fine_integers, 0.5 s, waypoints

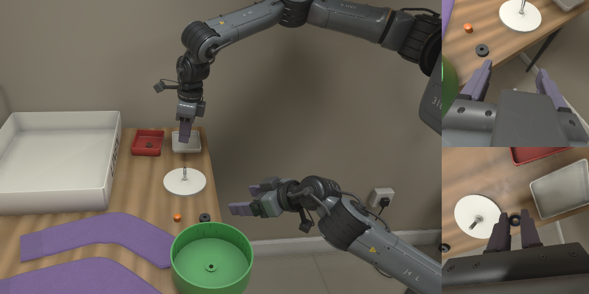R 632 -332 92, 10 -2 -99, -27 -96 -1, 20. L 509 -83 56, 55 -62 -57, -75 -67 0, 75. Base. Camera 716 547 649, -18 -81 -56, -98 18 5
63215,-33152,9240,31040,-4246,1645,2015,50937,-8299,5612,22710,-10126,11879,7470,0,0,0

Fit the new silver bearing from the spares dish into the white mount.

64265,-23702,10642,31082,-4252,282,17,50959,-8287,5629,22710,-10134,11886,7410,-5,-11,-5
